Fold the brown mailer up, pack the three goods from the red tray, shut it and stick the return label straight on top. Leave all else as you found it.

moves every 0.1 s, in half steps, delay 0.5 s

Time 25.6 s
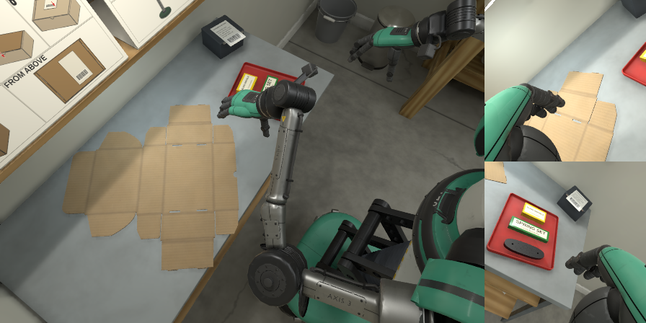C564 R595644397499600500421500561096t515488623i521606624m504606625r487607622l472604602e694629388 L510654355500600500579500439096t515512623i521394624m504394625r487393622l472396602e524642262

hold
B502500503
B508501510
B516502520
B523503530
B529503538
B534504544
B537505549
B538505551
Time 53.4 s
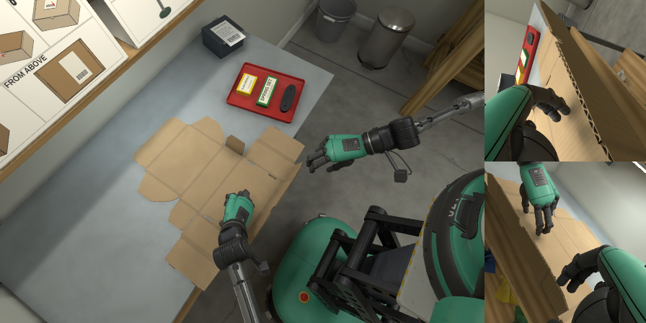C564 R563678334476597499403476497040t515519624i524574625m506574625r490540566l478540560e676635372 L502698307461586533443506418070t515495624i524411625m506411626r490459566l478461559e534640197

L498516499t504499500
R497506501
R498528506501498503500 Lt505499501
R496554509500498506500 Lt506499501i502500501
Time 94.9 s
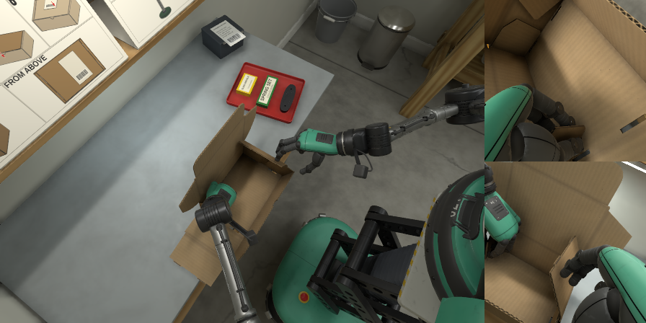C564 R541673334462592488414470541063t515509624i524588625m506585625r490540566l479539560e657648369 L491699309467594497455481413000t523461625i525448624m504455620r490457556l479458551e525638215

R492524492518498520500t500496500i500503500m500503500
R492528494518496525500t500500501i501499500m500499500e521510476
R490522498514494519500t500501500i501498500e514504486
R488514504508494512500t500503500m500497500
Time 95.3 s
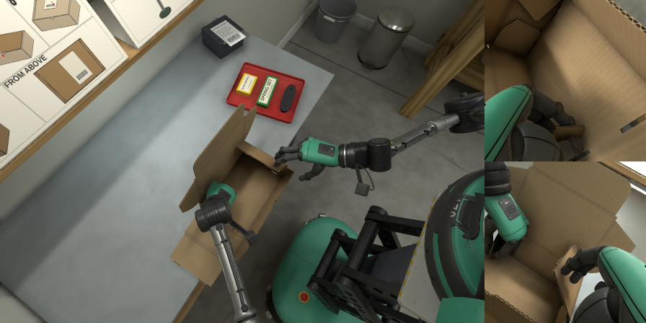C564 R541676330454589498416458534071t515505624i524593625m506589625r490540566l479539560e658651365 L491699309467594497455481413000t523461625i525448624m504455620r490457556l479458551e525638215

R485508505505494509500t500503499i500494500m500497500
R485508505503492508500t500504500i500494500m500495500
R484508506502488505500t500505500i500494500
R486508507501484503500t500505500i501493500m500495500
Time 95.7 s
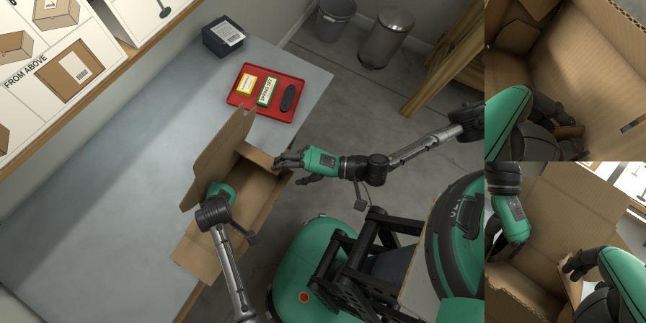C564 R540681329442581508423442525077t515502625i523596625m506591625r490540566l479539560e662654359 L491699309467594497455481413000t523461625i525448624m504455620r490457556l479458551e525638215

R485506509499482502500t500505500i501493500m500496500
R484506506500482500500t500499500i500494500m500495500
R485508505498484490500t499500500i500498500m500499500
R486510503493484480500t500508500i500497501m500498500r500500499l500500499
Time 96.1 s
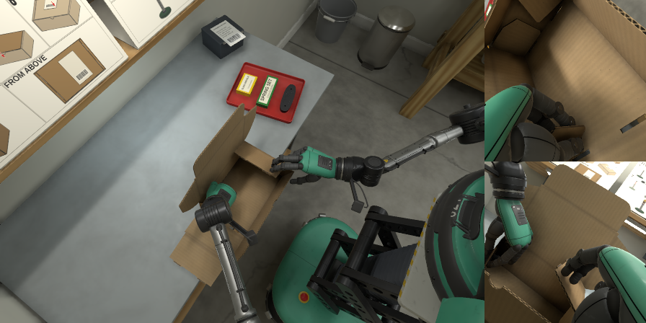C564 R537682330436576507426436519067t515506624i523590625m506587625r490540566l479539560e663654358 L491699309467594497455481413000t523461625i525448624m504455620r490457556l479458551e525638215

R487512501492484473500r500500498l500500498
R488514502493486471500t500509500i500496500m500497500r500500497
R490512502490494472500t500507500i500496500m500496500l501500498
R492512503487502473500t500508499i500495499m500495499r500500498l501501498
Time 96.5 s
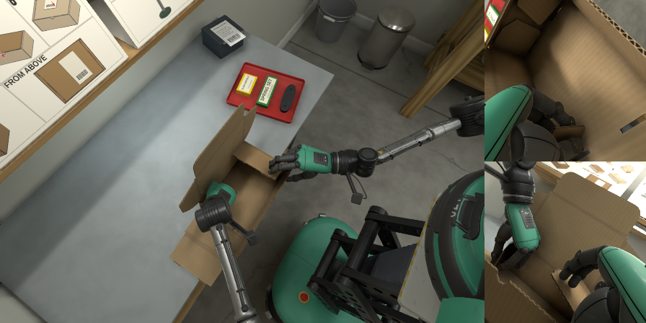C564 R535682330435576499424435509059t515509624i523583625m506581625r490540566l479539560e662652362 L491699309467594497455481413000t523461625i525448624m504455620r490457556l479458551e525638215

R494510504492504482500t500509499i500495500m500494500
Rt500509498i500494499m500492499r500501498
Rt500510499i500495500m499491499l500500499
Rt500510498i500495499m499491498r499501498l500500498
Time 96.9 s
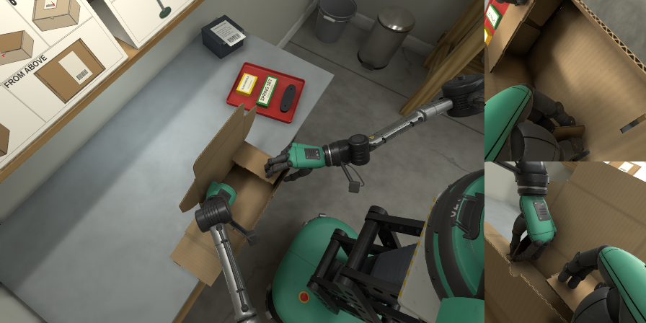C564 R534685331450586489414450505049t516516624i524580625m506580625r490540564l478539558e654644373 L491699309467594497455481413000t523461625i525448624m504455620r490457556l479458551e525638215

R496502500t501510498i499495499m499492498r499501498
Rt500506499i500496500m500494500r500500497l500501498
Rt500499501i500500501m500498501r500501497l500501498
Rt499496501r500500498
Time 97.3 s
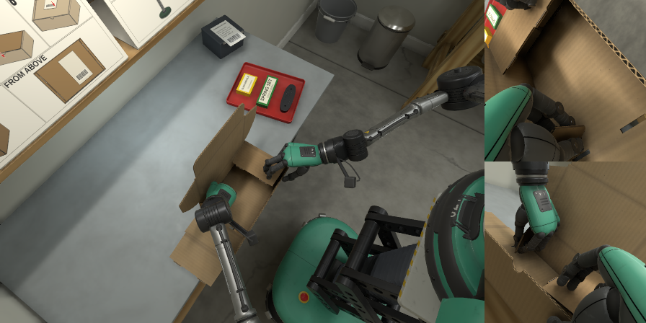C564 R534686331458590486409459509036t516523623i524573625m507576625r490541562l479540556e650641377 L491699309467594497455481413000t523461625i525448624m504455620r490457556l479458551e525638215

Rt499498500i500500501m500498500r500500501
Rt499500500i500499500l501499501
hold
R497506503496502494500r500500501l500500502
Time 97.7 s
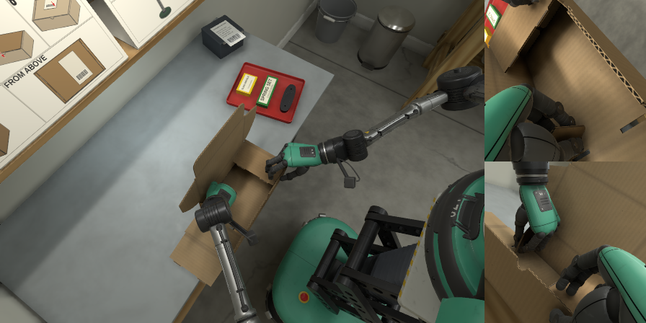C564 R534686331458590486409459509023t516530623i523567624m506569624r490542559l478541554e649641377 L491699309467594497455481413000t523461625i525448624m504455620r490457556l479458551e525638215

R496510509492506484500t500498500i500502500m500501500r500500502l500500502
R495512511490510476500t499495501i500504501m500503501r500499505l500499504
R496514509497516477500t499493501i500505501m500504501l500499504e472496506
R497516507502522479500i500503500r500498503l501499503
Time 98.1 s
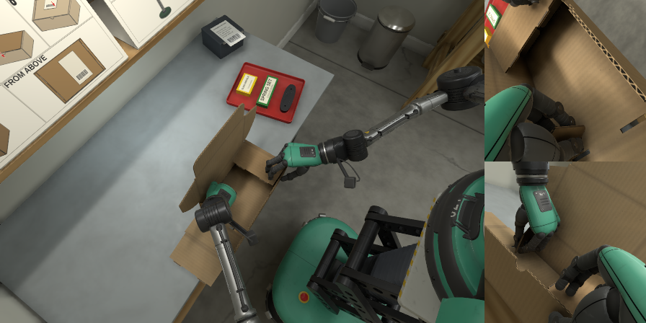C564 R534686331458590486409459509026t516527623i523568625m506569625r490542559l479540553e649641377 L491699309467594497455481413000t523461625i525448624m504455620r490457556l479458551e525638215

R495514507506524481500m499503500r500500502l500500502
R494512504508524482500m499502500
R494510504511520485500r500500501
R495510502513518484500m499501501
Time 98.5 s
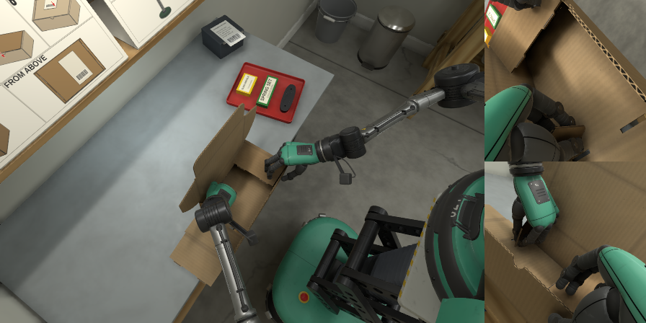C564 R534687332467593483406470516032t515524624i523570626m507571625r490541563l479539557e647640378 L491699309467594497455481413000t523461625i525448624m504455620r490457556l479458551e525638215

R497512503515516485500
R495510502515514485500m499500501
R495508502514512486500
R494508500514510486500
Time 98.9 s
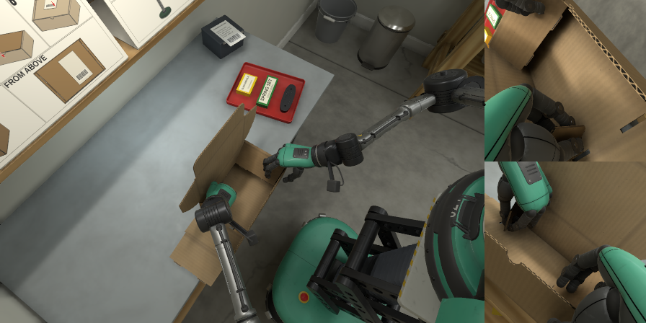C564 R534689332477597492407481531038t515520624i523572625m507574625r490540566l478539560e641643375 L491699309467594497455481413000t523461625i525448624m504455620r490457556l479458551e525638215

R496510500514510486500
R496510498517508485500
R494512498525506482500m500499500
R494510498528502479500t500496500i500505500m500503500
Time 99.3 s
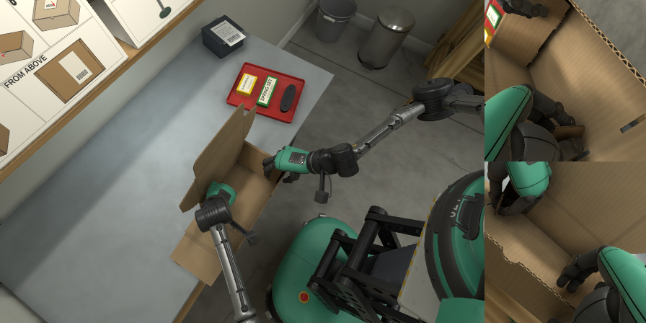C564 R534691333487599505409487539038t515520624i523572625m506574626r490540566l478539560e634647371 L491699309467594497455481413000t523461625i525448624m504455620r490457556l479458551e525638215

R501508498523488481500m500504500
R504504502517476485500m500504500e488484512
R507504505513468490500t500495500i500504500m500508500
R505502509507466494500t501497500
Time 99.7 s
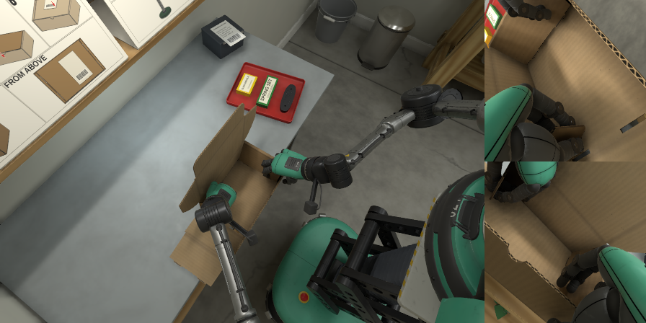C564 R534692333497598517410490543038t515520624i523572625m506574626r490540566l478539560e627649367 L491699309467594497455481413000t523461625i525448624m504455620r490457556l479458551e525638215

R506502511504466495500t501496500i500504500m499507500
R504500512502464494500m499505500
R501500513500464496500t500498500
R498500514499464497500t500502500i500497500m500497500
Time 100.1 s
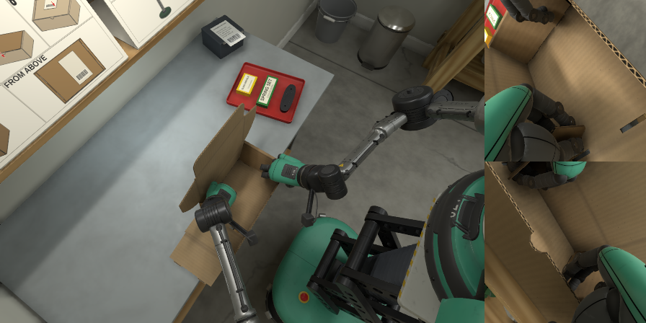C564 R535693333506594534406495532046t514517624i523577625m506577625r490540566l478539560e620648365 L491699309467594497455481413000t523461625i525448624m504455621r490457556l479458551e525638215

R496500516499464497500t500503500
R494502515499464497500t500501500i501500500m500500501
R491502516498464499500t500506500i500498500m500498500r500500499l501500499
R489502515497462501500t500506500r500501498l501500498e516466528
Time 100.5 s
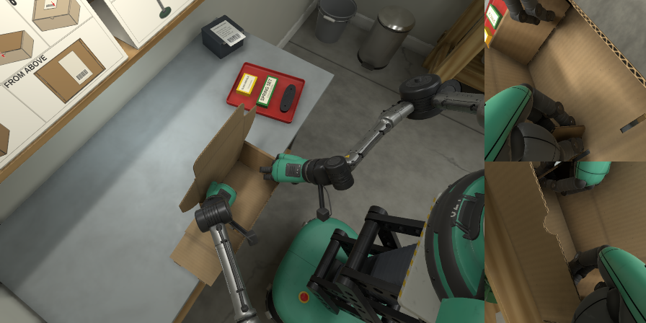C564 R536693335501592538400498507056t515512624i523582625m506585625r490540566l478539560e624644371 L491699309467594497455481413000t523461625i525448624m504455620r490457556l479458551e525638215

R489502515498462499500t500506499r500500498
R488502514498464499500r500500498l500500498
R486502514498464499500
R484500513497464501500r500501499
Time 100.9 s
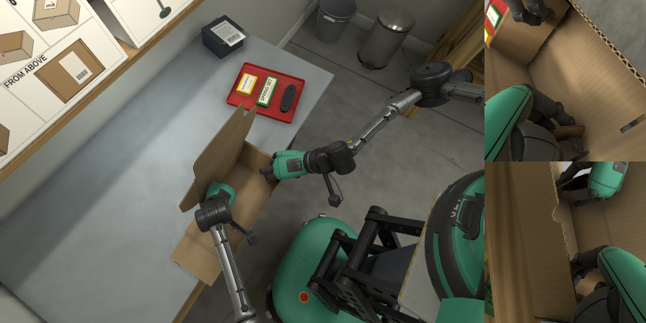C564 R536693338493592538402500481053t515514624i524580625m507585626r490540566l478539560e628639377 L491699309467594497455481413000t523461625i525448624m504455620r490457556l479458551e525638215

R484502513497464501500t500504500i500496500m500495500
R485502511498462499500
R485502509498462499500i500495500m500496500
R483500510498464499500t500503500i500495500m500497500
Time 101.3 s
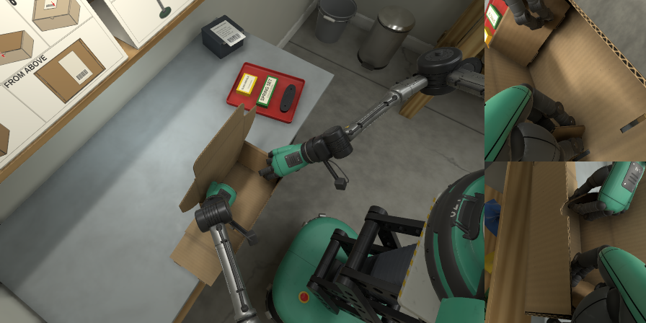C564 R534693341484592534410501456045t516521624i523578625m507583625r490540564l479539557e631632382 L491699309467594497455481413000t523461625i525448624m504455620r490457556l479458551e525638215

R483500510497464501500t500503499i500495499m500497499
R484500508492468503500t500504499i499495499m500497499
R485498505479480509500t500505499i499495499m500497499
R488494504468492510500t500506499m500497500r500500499
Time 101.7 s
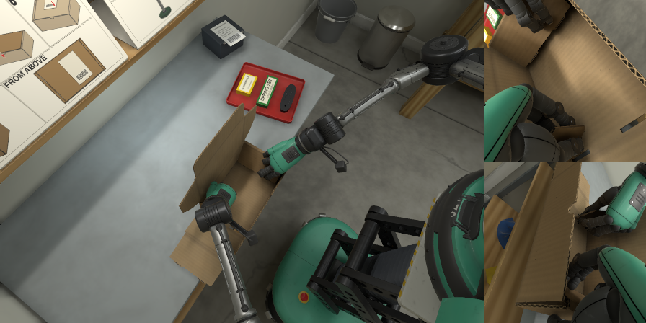C564 R531693343475593529425501433038t516524624i524575626m507578625r490541563l479539557e630626385 L491699309467594497455481413000t523461625i525448624m504455620r490457556l479458551e525638215

R491494507465498511500t499509499
R492494510472498510500t499511498i500496500m500498500l500501499
R493496506484500506500t498512498m500497500
R492498503492500503500t498513497i500494499m500497499r499500499
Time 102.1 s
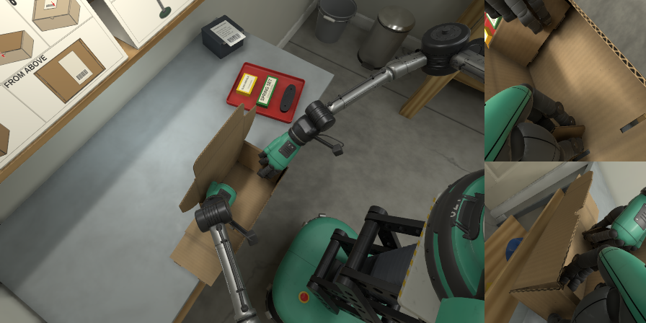C564 R528693344469593519443498418033t516525623i524572625m507575624r490541563l479539557e626620387 L491699309467594497455481413000t523461625i525448624m504455620r490457556l479458551e525638215

R494500504491500505500t498514496i499492498m500496499l500500499
R496500505491502507500t498515496i499492498m499496499r500500499
R496500505t498516496
R493498501497500503500t499515496i499493499m500497499r500501499
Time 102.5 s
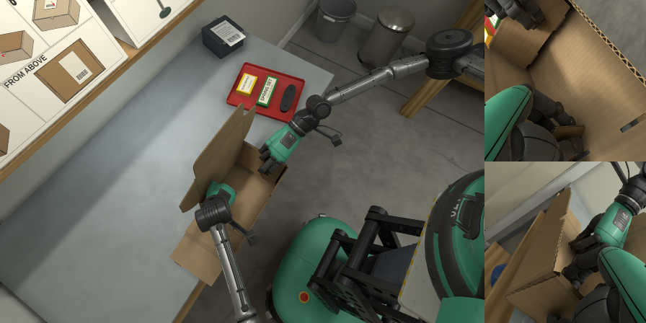C564 R528692345462593499446477419031t517526624i524571625m507572624r490541562l479540556e631623387 L491699309467594497455481413000t523461625i525448624m504455620r490457556l479458550e525638215

Rt500515496i499493499m500496499l501500499
Rt500516495i499492498m500495499r500500499
Rt500518494i500492498m500495499r500500499
Rt500520494m500495499
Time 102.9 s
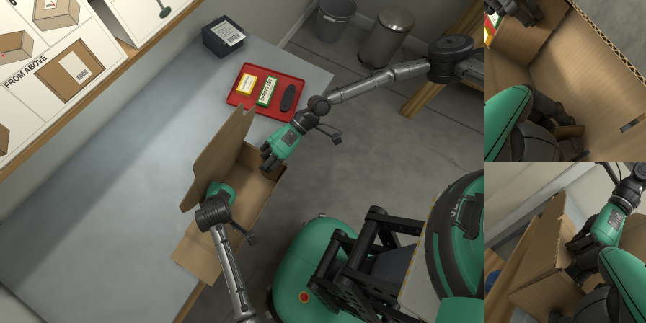C564 R528693345460591495447472420023t516529623i523567625m506568623r490541561l478540555e634626386 L491699309467594497455481413000t523461625i525448624m504455620r490457556l479458550e525638215

Rt500521493i499493498l500501499
R490498494503500497500t500522492m500495498r500501499
R487498490513500490500t500522492i499492498m500494498e468468510
R483500489521498487500t500523491i499491498r500500499e452454510
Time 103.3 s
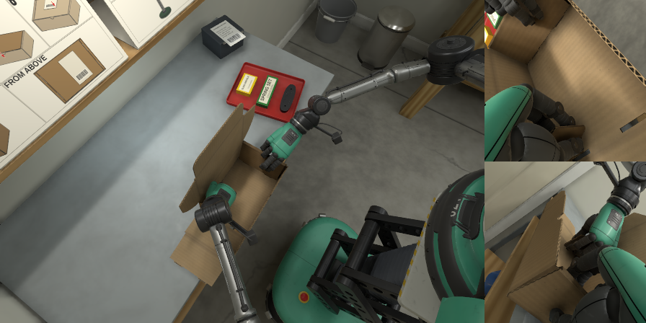C564 R528693346459591494447471420018t516531623i523564624m506565623r490541560l479540554e634627386 L491699309467594497455481413000t523461625i525448624m504455620r490457556l479458550e525638215

R482502490526498485500t500525490l500500499
R482502490526498485500t500527489r500500499
R484506491521500485500t500528488i499491497m500496498
R488508493520500489500t499530487
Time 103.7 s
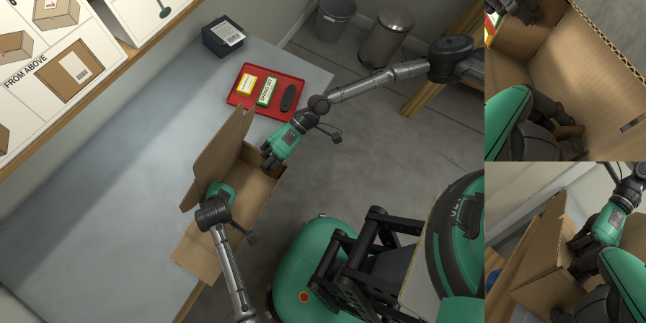C564 R528693346461592497447475419016t516532623i523563624m506564623r490542559l479541554e634626386 L491699309467594497455481413000t523461625i525448624m504455620r490457556l479458550e525638215

R488508493520500489500t499532486r500501499
R490510494521500487500
R489514495521500485500t499534484i499491498m499496500l500501499
Rt500536483r499500499
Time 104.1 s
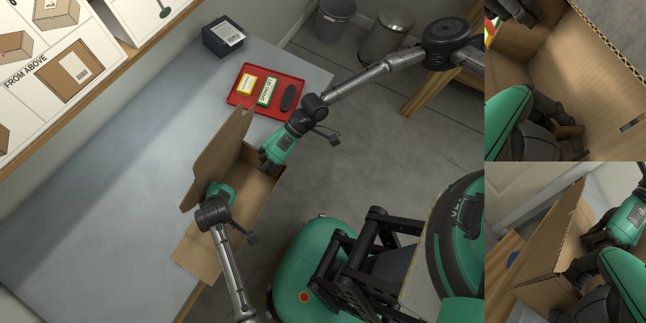C564 R527693346472595513446495416016t517531624i523562624m506561622r490542558l478541553e624617388 L491699309467594497455481413000t523461625i525448624m504455620r490457556l479458550e525638215

R494512500494500504500t499537482i499490497m500495499
R496508505479500513500t502536483i498486495m500492497
R496508505477500514500
R494506504478500512500
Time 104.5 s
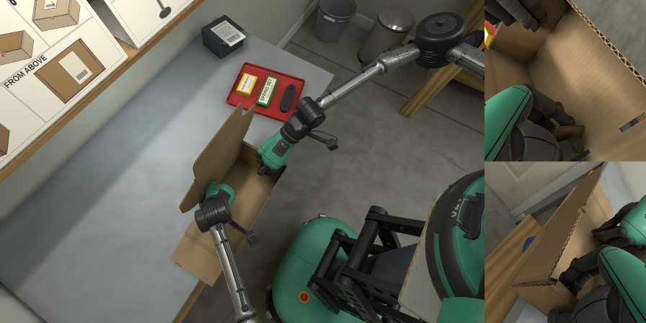C564 R527693345480594526446512417016t517530624i523561624m506561621r490543557l478541552e617613387 L491699309467594497455481413000t523461625i525448624m504455620r490457556l479458550e525638215

R495504502479500513500t502533485i498485495m499491496r500501499l500500499
R494504500479500515500
R492502499479500513500
R492500499479500513500t503530486i498489495
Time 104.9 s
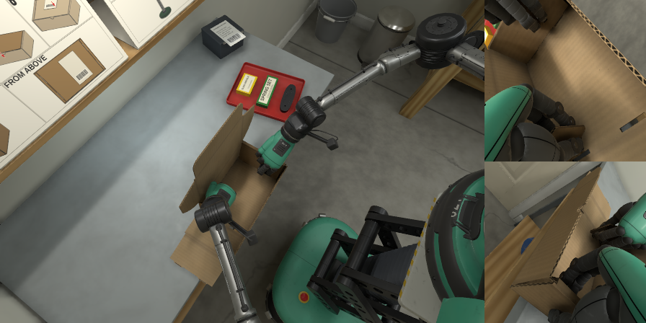C564 R527693346477595521446505416015t517531624i523562624m506561623r489543557l478542552e618614387 L491699309467594497455481413000t523461625i525448624m504455620r490457556l479458551e525638215

R492500499479500513500i498491496
R491500501479502513500
R491500501477502514500
R491500501479502513500
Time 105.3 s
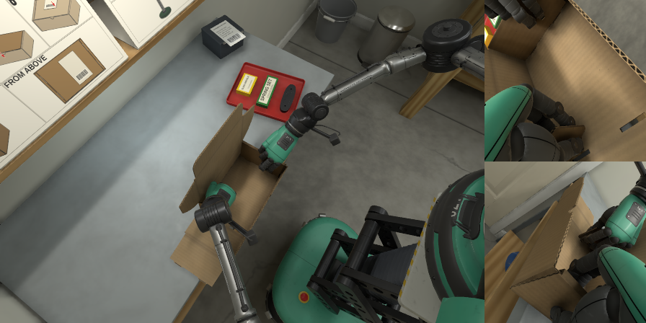C564 R528694346468595508446489417009t517534623i523557623m505558622r490544556l478542551e626618388 L491699309467594497455481413000t523461625i525448624m504455620r490457556l479458551e525638215

Rm500493496
Rt503529487
hold
hold
